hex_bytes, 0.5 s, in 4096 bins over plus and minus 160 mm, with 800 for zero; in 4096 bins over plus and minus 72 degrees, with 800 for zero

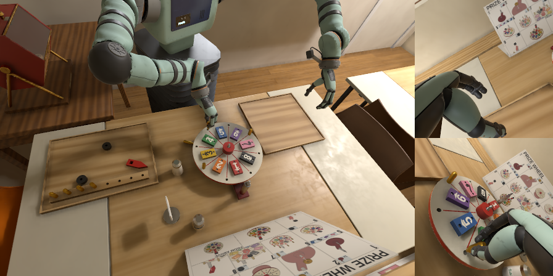R 46 605 473, 1 100 -6, 54 -5 -84, 6, tips 13 29 105, 17 47 105, 3 48 106. L 436 513 530, -27 96 -12, -40 1 92, 57, tips 13 -4 104, 18 -74 105, 4 -74 105. Base. Camera 706, 5 83 55, 100 -7 0

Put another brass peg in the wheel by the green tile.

8017FD81884A7F77FEFFF8008008007FE810808800800800800800800800800800483800800800800800800800800800800800800
